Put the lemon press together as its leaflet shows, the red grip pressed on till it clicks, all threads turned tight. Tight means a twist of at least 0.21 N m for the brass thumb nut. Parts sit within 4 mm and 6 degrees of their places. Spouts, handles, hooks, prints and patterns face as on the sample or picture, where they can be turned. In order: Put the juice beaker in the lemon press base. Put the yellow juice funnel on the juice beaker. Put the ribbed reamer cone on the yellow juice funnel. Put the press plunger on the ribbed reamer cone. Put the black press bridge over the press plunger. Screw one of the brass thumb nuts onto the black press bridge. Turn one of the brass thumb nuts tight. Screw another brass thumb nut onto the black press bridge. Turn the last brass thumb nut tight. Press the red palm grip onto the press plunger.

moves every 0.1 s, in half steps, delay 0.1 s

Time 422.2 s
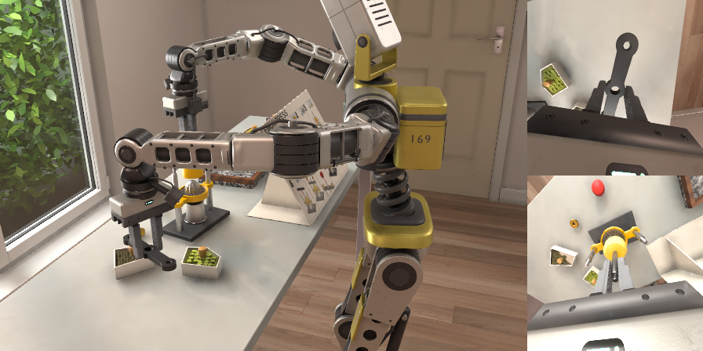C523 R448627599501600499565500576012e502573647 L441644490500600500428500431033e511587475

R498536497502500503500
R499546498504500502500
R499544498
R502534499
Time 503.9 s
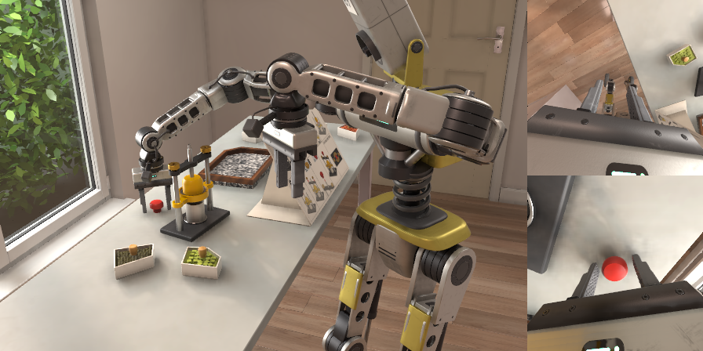C523 R417686620500600500403500475039e476602649 L510611487500600500450500587043e577572465

R500498500500500500490
R500498500500500500490
R500500500500500500490
hold
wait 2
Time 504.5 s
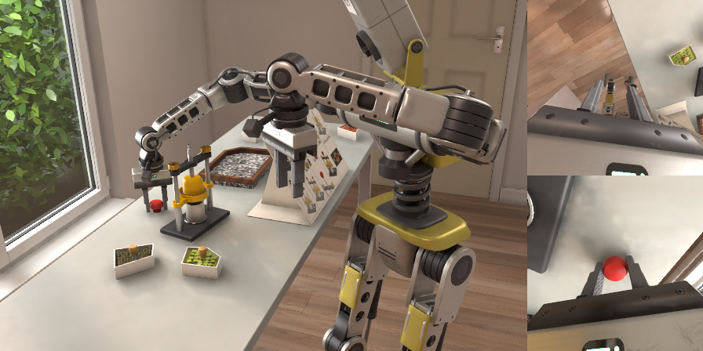C523 R417686620500600500403500475039e476602649 L510611487500600500450500587043e577572465

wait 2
R502470499
R505440497
R512414492498498501500
R520404487500496500500
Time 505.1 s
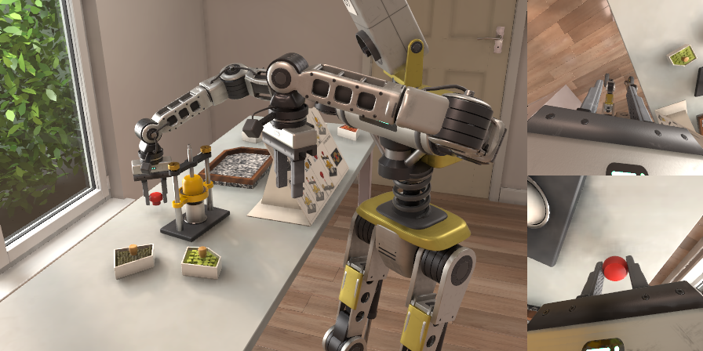C523 R418675619500600500403500474039e478598653 L510611487500600500450500587043e577572465

R527402483
R534404478500498500500
R537404476
R538404473501498497500
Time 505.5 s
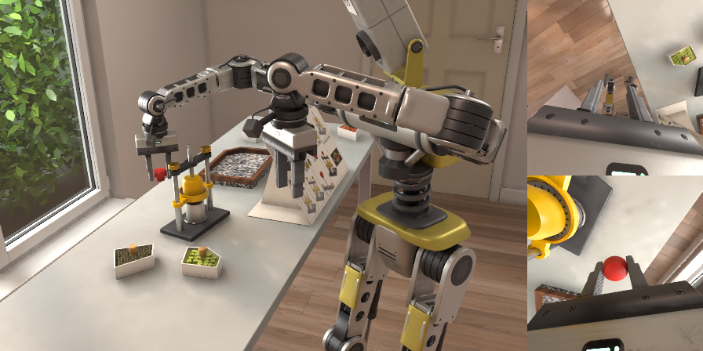C523 R426652614499600500404499472039e483594659 L510611487500600500450500587043e577572465

R539408472501496497500
R541410471
R542408473500498500500
R543408470500498500500e501472494
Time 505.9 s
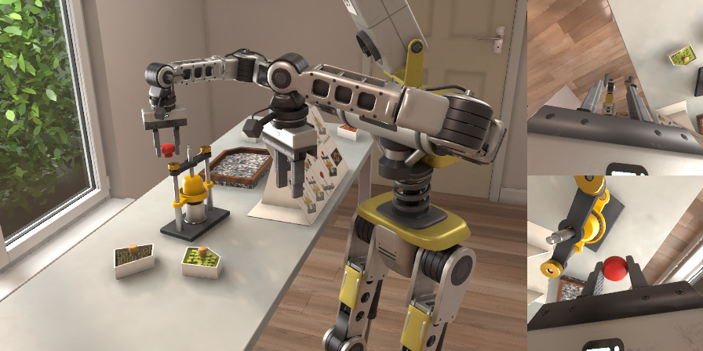C523 R433634609499600500404499470039e484590660 L510611487500600500450500587043e577572465

R544410469500496500500e502464492
R548418467e500468488
R552450466501498497500
R551486465501498497500
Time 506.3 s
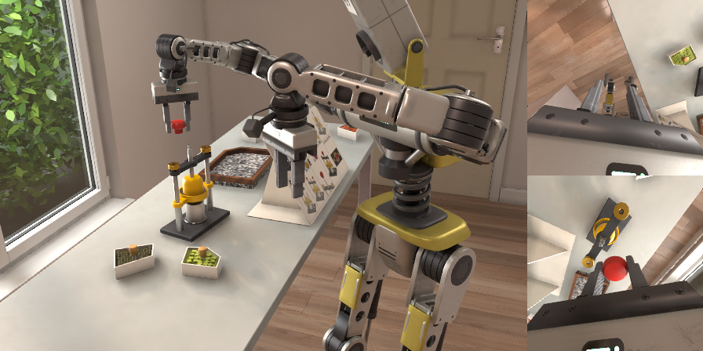C523 R444618602500600500405500468039e484584658 L510611487500600500450500587043e577572465

R533520477
R513538491
R502532499499498498500
hold
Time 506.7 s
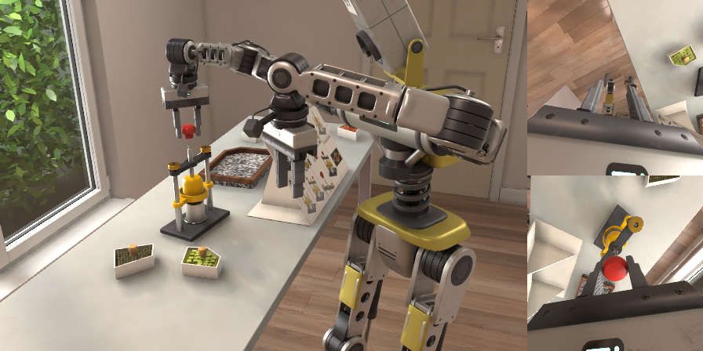C523 R448624599501600500405501467039e484586659 L510611487500600500450500587043e577572465

hold
hold
R500508500
R502514499
R502518499
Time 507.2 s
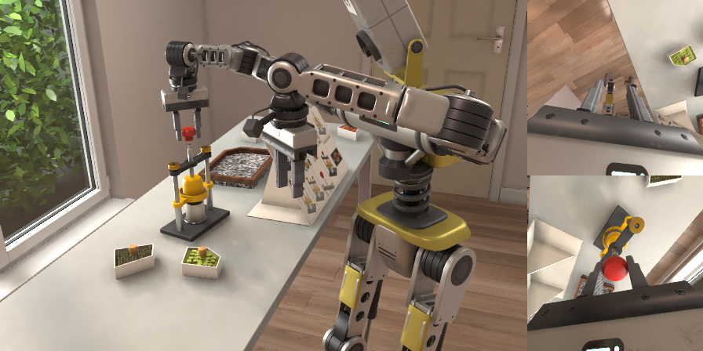C523 R448625599501600500406501467039e484587659 L510611487500600500450500587043e577572465

R500518500
R500518500
R500516500
R500510500
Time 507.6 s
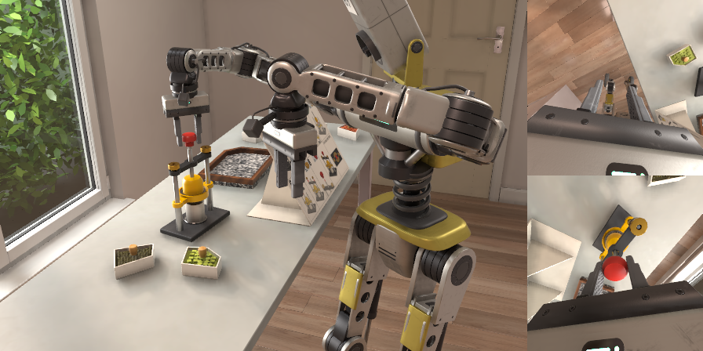C523 R448628599500600500406500467039e484588659 L510611487500600500450500587043e577572465

R500504500
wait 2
R500506500
R500512500
R500518500
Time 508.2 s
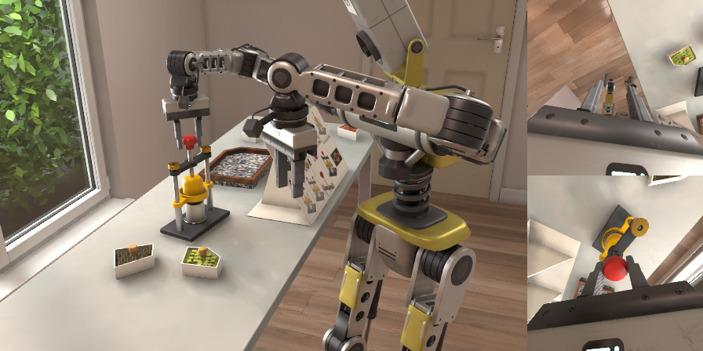C523 R448629599500600500406500467039e484588660 L510611487500600500450500587043e577572465

R500524500500500500500
R498528501
R498534501
hold
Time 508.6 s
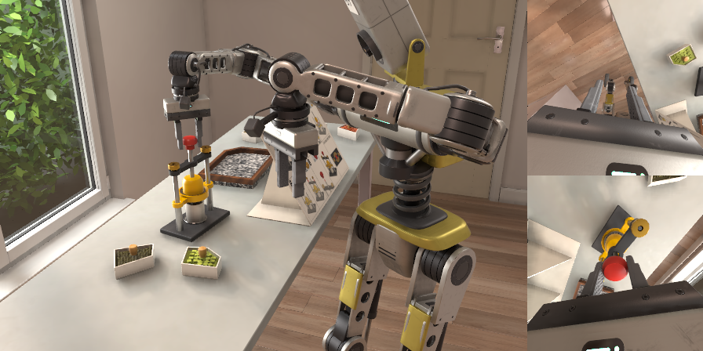C523 R448630598499600499406499467039e484588660 L511610487500600500450500587043e577572465

hold
hold
R499524503
R499516503
R498508501
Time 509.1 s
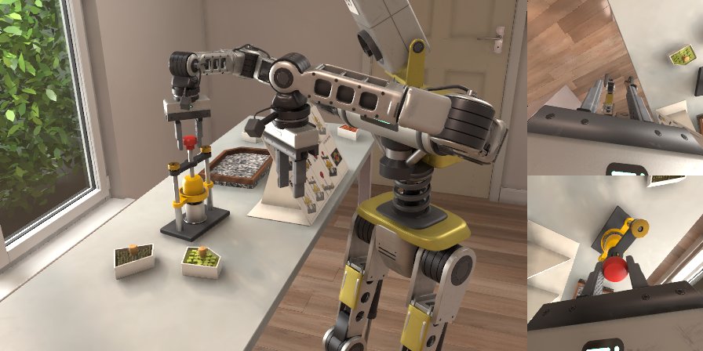C523 R448630598499600499406499467039e485589660 L511611487500600500450500587043e577572465

R498500501
R501492502
R501484502
hold
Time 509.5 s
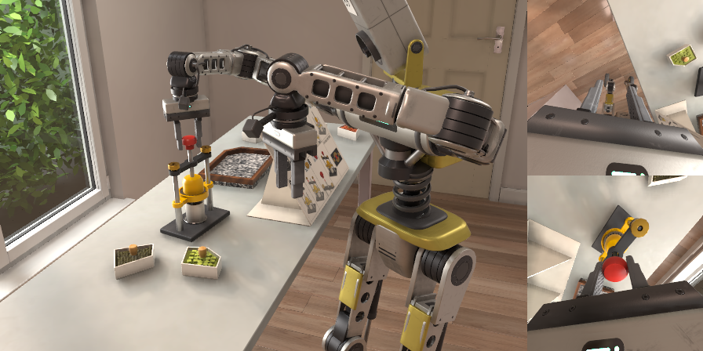C523 R448629599500600500406500467039e484588660 L510611487500600500450500587043e577572465

R500492500
hold
hold
R500502500
R500508500
